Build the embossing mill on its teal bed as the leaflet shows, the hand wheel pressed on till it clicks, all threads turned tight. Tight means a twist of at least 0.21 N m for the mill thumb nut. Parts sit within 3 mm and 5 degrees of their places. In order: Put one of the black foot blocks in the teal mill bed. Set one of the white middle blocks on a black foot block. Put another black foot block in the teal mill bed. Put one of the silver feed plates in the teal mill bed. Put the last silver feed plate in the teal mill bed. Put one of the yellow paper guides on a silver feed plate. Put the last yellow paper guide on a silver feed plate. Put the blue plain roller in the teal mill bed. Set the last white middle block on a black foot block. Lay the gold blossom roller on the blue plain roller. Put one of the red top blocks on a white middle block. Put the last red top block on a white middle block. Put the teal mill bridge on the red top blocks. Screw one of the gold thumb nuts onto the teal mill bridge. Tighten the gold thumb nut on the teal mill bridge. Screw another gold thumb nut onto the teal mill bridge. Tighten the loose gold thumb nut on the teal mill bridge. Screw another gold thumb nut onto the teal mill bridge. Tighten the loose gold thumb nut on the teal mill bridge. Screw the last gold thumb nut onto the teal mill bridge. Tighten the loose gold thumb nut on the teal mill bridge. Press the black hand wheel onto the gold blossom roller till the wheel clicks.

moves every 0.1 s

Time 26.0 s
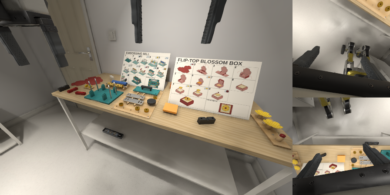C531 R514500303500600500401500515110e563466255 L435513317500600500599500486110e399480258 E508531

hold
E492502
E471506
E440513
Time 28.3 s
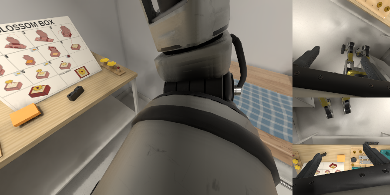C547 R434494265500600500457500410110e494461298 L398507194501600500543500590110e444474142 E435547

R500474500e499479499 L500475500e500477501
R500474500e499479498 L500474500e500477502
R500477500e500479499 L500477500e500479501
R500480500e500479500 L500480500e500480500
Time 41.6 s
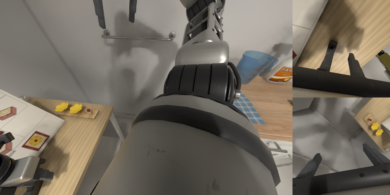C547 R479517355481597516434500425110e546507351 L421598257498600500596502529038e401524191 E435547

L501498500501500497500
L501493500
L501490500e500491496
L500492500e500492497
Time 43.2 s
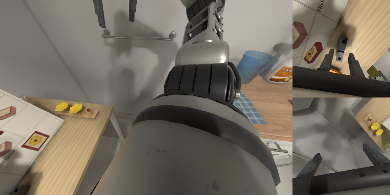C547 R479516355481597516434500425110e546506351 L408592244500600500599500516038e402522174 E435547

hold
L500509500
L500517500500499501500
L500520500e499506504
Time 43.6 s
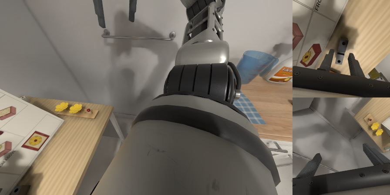C547 R479516355481597516434500425110e546506351 L408597244500600500599500517038e402523174 E435547

L500516500
L500509500
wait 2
L500500500
L500500500500500500462
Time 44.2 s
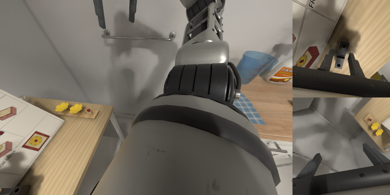C547 R479517355481597516434500425110e546507351 L408601244500600500599500517038e402525175 E435547

hold
hold
hold
hold
hold
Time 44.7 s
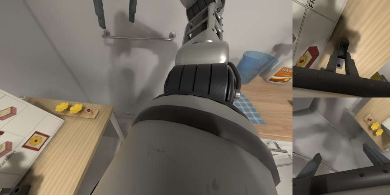C547 R479517355481597516434500425110e546507351 L408601244500600500599500517019e402525175 E435547

L501489503500497500500
L503478507500493500500
L506473512500489500500
L508474515500485499500
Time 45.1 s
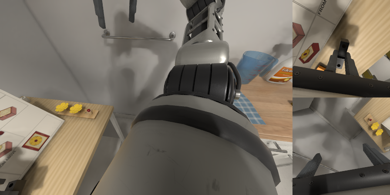C547 R479517355481597516434500425110e546507351 L410592248500600500596500529019e402522177 E435547

L508475517500483499500
L508475517500483500500
L509475517500483500500e502484516
L508475517500482500500e503483517
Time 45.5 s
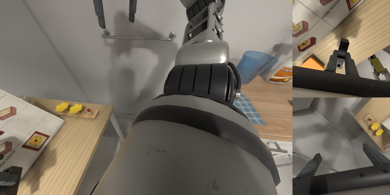C547 R479517355481597516434500425110e546507351 L413581255500600500585500553019e402516183 E435547

L508475518500482500500
L508475518500483500500
L508475517500483500500
L509475517501483500500
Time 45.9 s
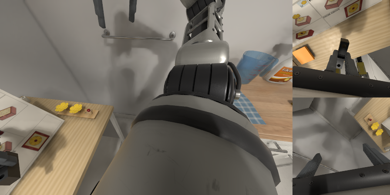C547 R479517355481597516434500425110e546507351 L417570263500600500568500573019e404510191 E435547

L509476516501483500500
L508476517500483500500
L508477516500484500500
L507479514500486500500e508485513
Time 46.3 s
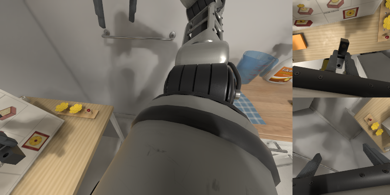C547 R479517355481597516434500425110e546507351 L420560269500600500548500588019e406505198 E435547

L504487508500492500500
L501496503500497500500
hold
hold
hold
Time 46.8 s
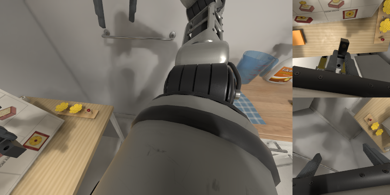C547 R479516355481597516434500425110e546507351 L421558271500600500543500590019e408502200 E435547

B499500505
B499500513
B500500524
R499500500 B501500533
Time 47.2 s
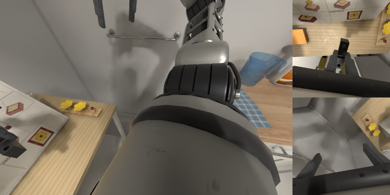C547 R479516355481597516434500425110e548507350 L421558271500600500543500590019e407502201 E435547

L499500499 B500500542
B500500550
R500500499 B500500558
B500500564
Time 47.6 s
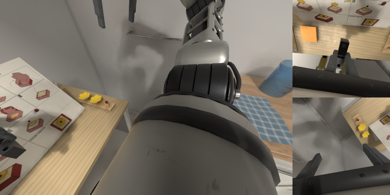C547 R478517355481597516434500425110e549506350 L421558271500600500543500590019e407502202 E435547

R499500500 B500500570
B500500575
B500500578
B500500580
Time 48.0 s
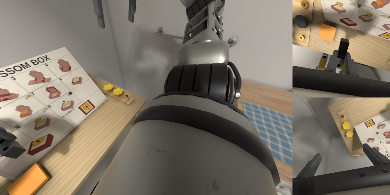C547 R478517355481597516434500425110e550506350 L421558271500600500543500590019e407502203 E435547

R500500499 L500500499 B500500581
B500500582
B500500580
B500500578
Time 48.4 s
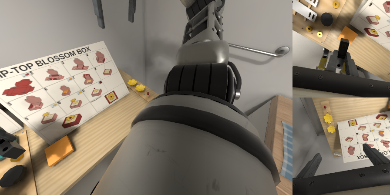C547 R478517354481597516434500425110e550506350 L421558270500600500543500590019e407502202 E435547

B500500574
B500500569
B500500563
B500500556
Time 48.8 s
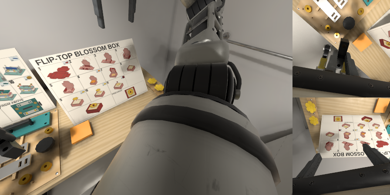C547 R478517354481597516434500425110e549506350 L421558270500600500543500590019e407502201 E435547

B500500548
R501500501 L501500501 B500500540
B500500532
B500500522
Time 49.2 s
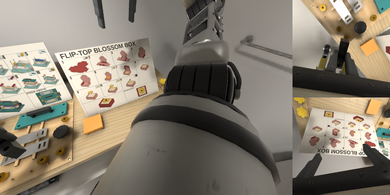C547 R478517355481597516434500425110e547506351 L421558271500600500543500590019e408502200 E435547

R501500500 B500500512
L500499501
hold
hold
